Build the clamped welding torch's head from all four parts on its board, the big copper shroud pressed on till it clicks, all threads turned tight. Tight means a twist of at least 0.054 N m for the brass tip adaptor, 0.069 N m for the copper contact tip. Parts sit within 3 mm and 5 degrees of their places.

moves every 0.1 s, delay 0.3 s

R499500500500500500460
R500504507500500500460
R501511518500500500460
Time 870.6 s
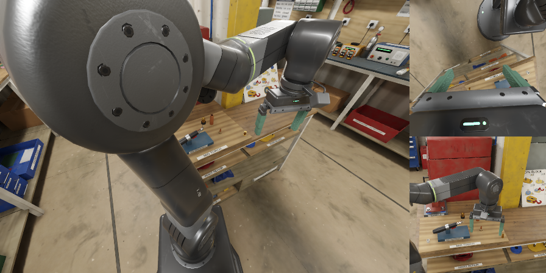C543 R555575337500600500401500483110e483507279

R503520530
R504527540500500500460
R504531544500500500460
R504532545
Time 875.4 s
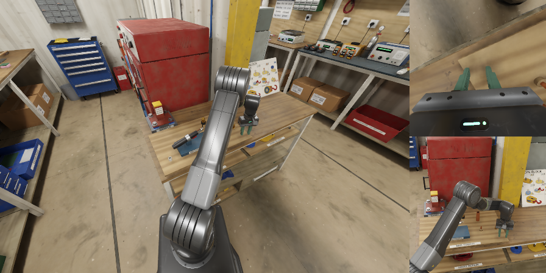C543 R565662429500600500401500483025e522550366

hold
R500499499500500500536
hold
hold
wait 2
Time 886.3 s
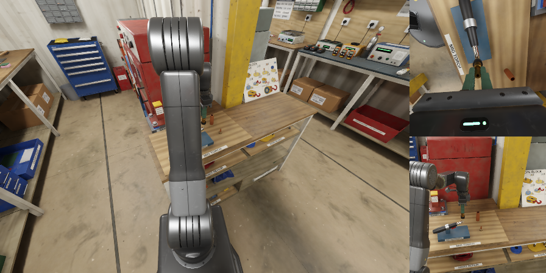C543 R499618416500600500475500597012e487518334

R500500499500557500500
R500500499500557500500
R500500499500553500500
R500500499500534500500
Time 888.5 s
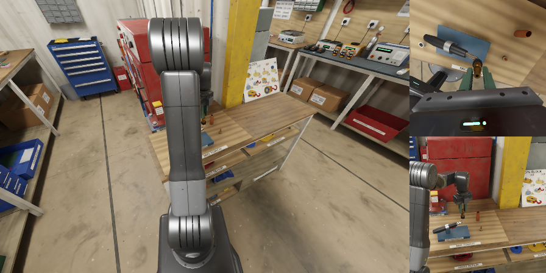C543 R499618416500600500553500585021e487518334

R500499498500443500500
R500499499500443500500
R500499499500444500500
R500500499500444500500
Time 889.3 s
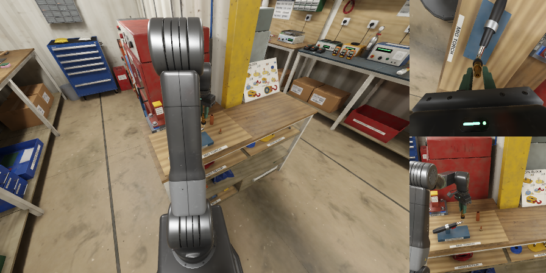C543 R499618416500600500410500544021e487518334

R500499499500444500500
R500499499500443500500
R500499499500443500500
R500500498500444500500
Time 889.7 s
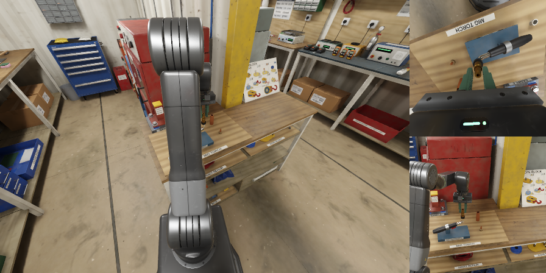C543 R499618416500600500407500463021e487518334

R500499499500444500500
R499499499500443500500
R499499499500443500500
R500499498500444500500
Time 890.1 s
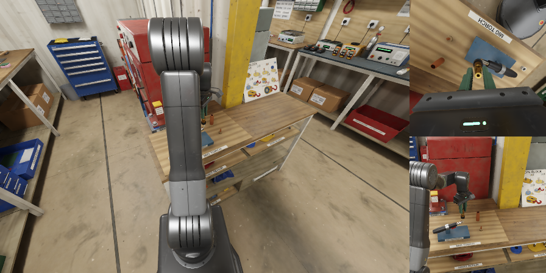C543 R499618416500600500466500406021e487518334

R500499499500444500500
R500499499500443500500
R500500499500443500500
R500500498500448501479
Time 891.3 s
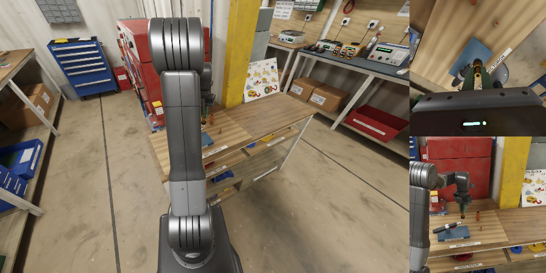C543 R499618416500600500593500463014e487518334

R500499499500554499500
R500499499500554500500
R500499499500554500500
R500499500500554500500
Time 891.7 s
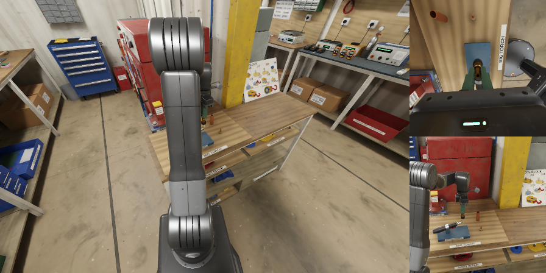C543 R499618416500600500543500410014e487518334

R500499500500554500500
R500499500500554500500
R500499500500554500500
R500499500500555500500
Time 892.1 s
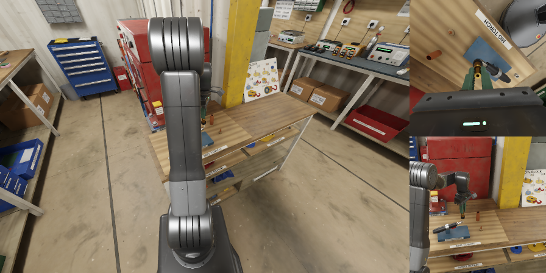C543 R499618416500600500465500406013e487518334

R500499500500555500500
R500499500500554500500
R500499500500554500500
R500499500500554500500
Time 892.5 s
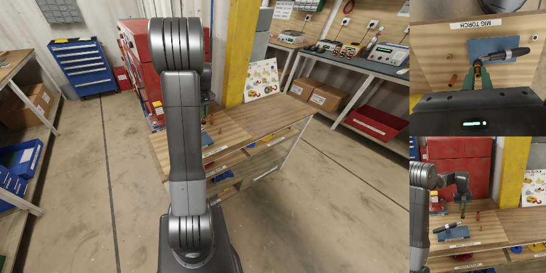C543 R499618416500600500408500460013e487518334

R500499500500554500500
R500499500500554500500
R500499500500554500500
R500499500500554500500
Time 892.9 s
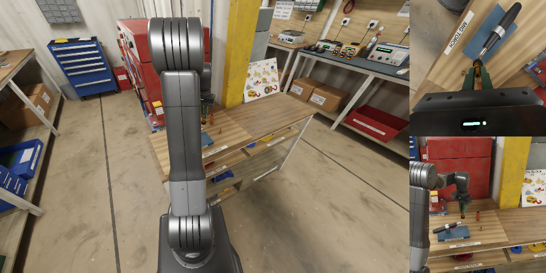C543 R499618416500600500407500538013e487518334

R500499500500554500500
R500499500500554500500
R500499500500554500500
R500499499500554500500
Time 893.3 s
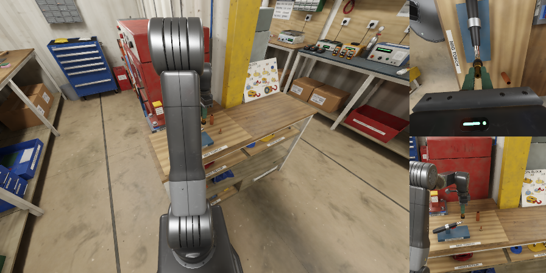C543 R499618416500600500463500593013e487518334

R500498499500554500500
R500498499500555500500
R500498499500555500500
R500498499500550500510
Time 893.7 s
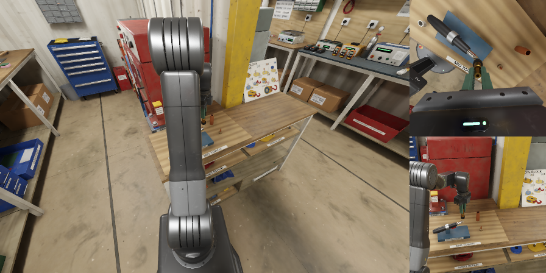C543 R499618416500600500540500591013e487518334

R500498499500531500508
R500498499500512500500
hold
hold
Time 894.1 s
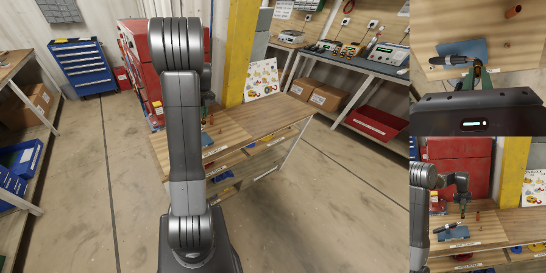C543 R499618416500600500593500536013e487518334

hold
R500500499
hold
hold
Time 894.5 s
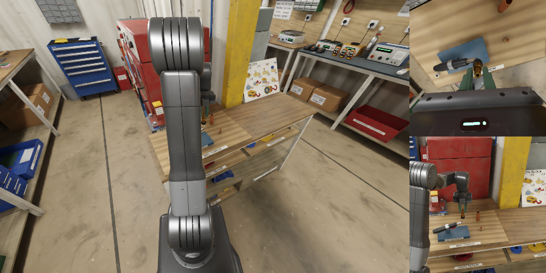C543 R499618416500600500597500526021e487518334

R500499499500477500500
R500499499500454500500
R500500499500444500500
R500500498500443500500
R500499498500443500500
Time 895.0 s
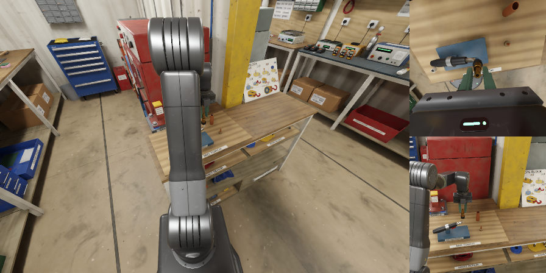C543 R499618416500600500588500547021e487518334

R500499499500444500500
R500499499500444500500
R500499499500443500500
R500499499500443500500
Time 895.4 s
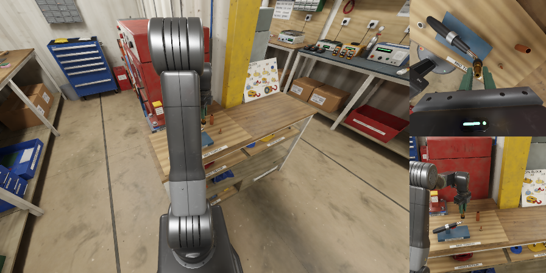C543 R499618416500600500534500594021e487518334

R500499499500444500500
R500500499500444500500
R500500499500443500500
R500499498500443500500
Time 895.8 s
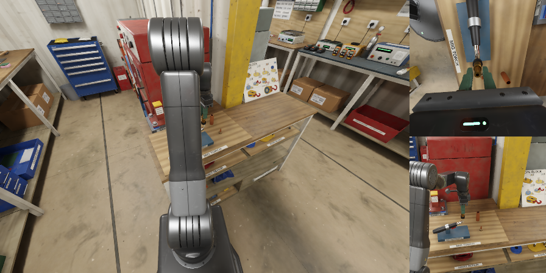C543 R499618416500600500453500588021e487518334

R500499499500444500500
R500499499500444500500
R500499499500443500500
R499499498500443500500
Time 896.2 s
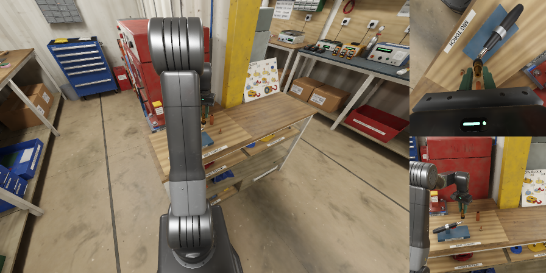C543 R499618416500600500401500514021e487518334

R499499498500444500500
R500499499500444500500
R500499499500443500500
R500500499500443500500
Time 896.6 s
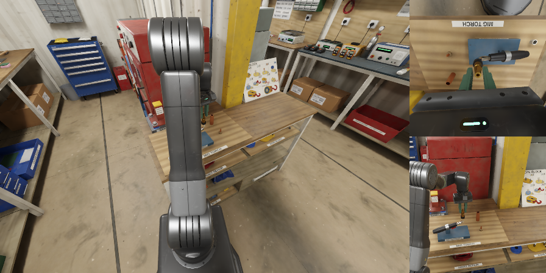C543 R499618416500600500423500436021e487518334

R500500499500443500500
R500499499500444500500
R500499499500444500500
R500499499500443500500
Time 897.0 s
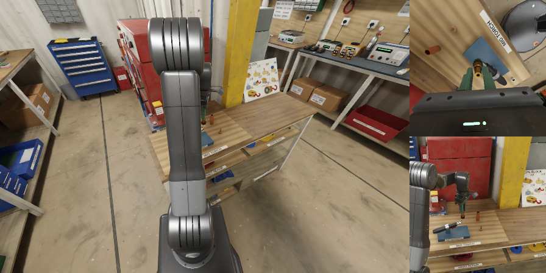C543 R499618416500600500486500401021e487518334

R500499499500443500500
R500499498500444501500
R500499498500448501479
R500499499501469500500
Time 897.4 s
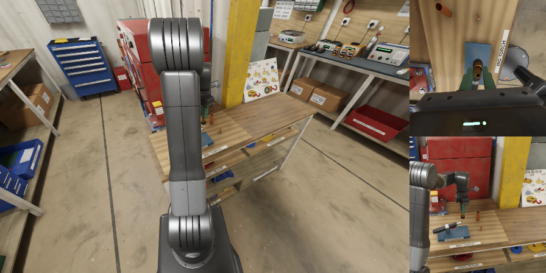C543 R499618416500600500564500423021e487518334

R500500499501494500500
R500500499500513500500
R500499499500525500500
R500499499500538500500
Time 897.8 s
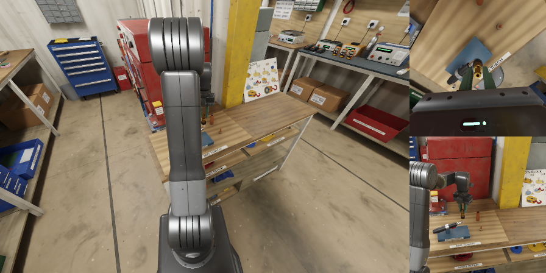C543 R499618416500600500598500481021e487518334

R500499499500548500500
R500499499500553500500
R500499499500554500500
R500499499500554500500
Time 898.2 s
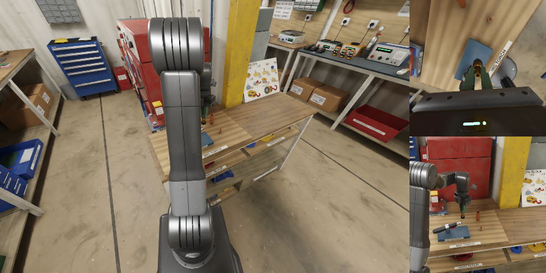C543 R499618416500600500581500441012e487518334

R500499499500554500500
R500499499500554500500
R500499500500554500500
R500499500500554500500
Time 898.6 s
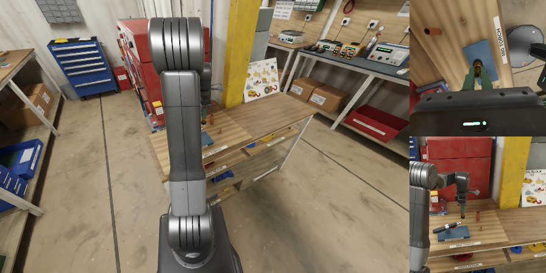C543 R499618416500600500514500401012e487518334

R500499500500554500500
R500499500500554500500
R500499500500554500500
R500499500500555500500
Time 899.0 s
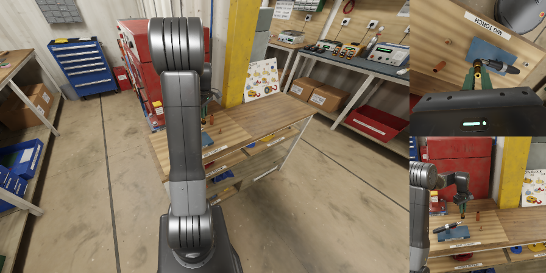C543 R499618416500600500447500415012e487518334

R500499500500555500500
R500499500500554500500
R500499500500554500500
R500498500500554500500
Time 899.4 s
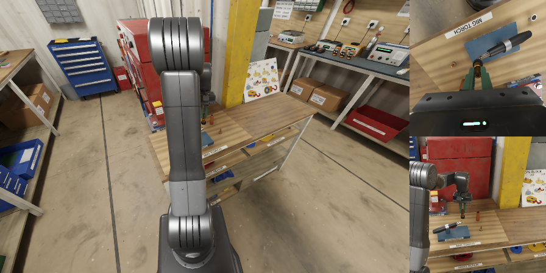C543 R499618416500600500401500489012e487518334

R500498500500554500500
R500498500500554500500
R500498500500554500500
R500498500500554500500
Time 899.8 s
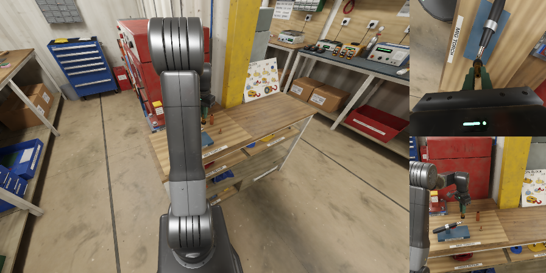C543 R499618416500600500423500564012e487518334

R500498500500554500500
R500498500500554500500
R501498499500554500500
R501498499500554500500
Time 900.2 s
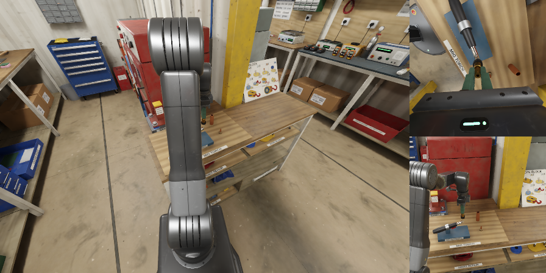C543 R499618416500600500492500600012e487518334

R500498499500554500500
R500498499500554500500
R500498499500551500510
R500498499500532500509
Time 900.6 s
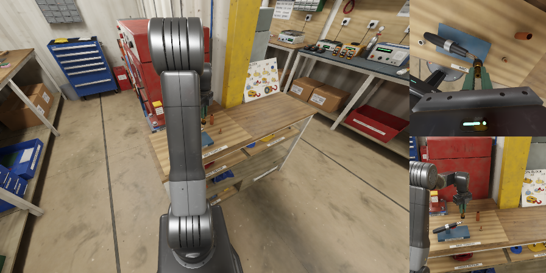C543 R499618416500600500566500575012e487518334

R500498499500512500500
hold
hold
hold
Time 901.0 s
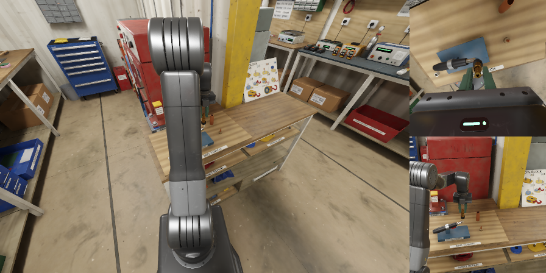C543 R499618416500600500596500526022e487518334

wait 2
R500499499500477500500
R500499499500454500500
R500500499500444500500
R500500498500443500500
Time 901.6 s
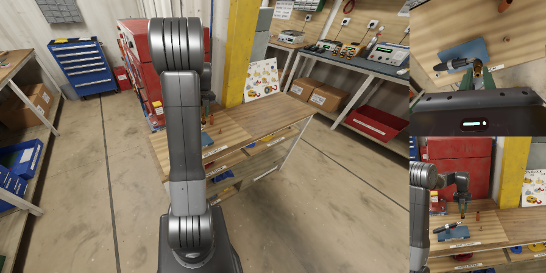C543 R499618416500600500596500529021e487518334

R500499499500443500500
R500499499500444500500
R500499499500444500500
R500499499500443500500
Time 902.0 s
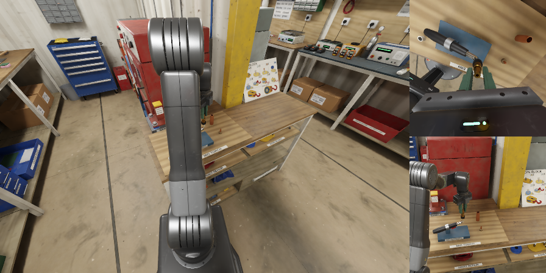C543 R499618416500600500544500590021e487518334

R500499499500443500500
R500499499500444500500
R500499499500444500500
R500499498500443500500
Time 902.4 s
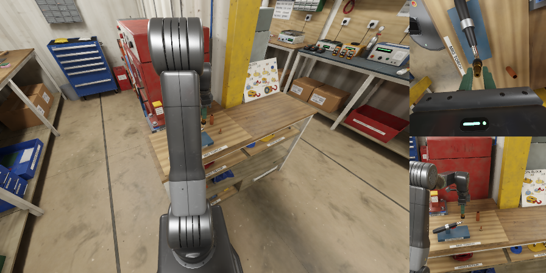C543 R499618416500600500472500596021e487518334

R500499498500443500500
R500499499500444500500
R500500499500444500500
R500500499500443500500
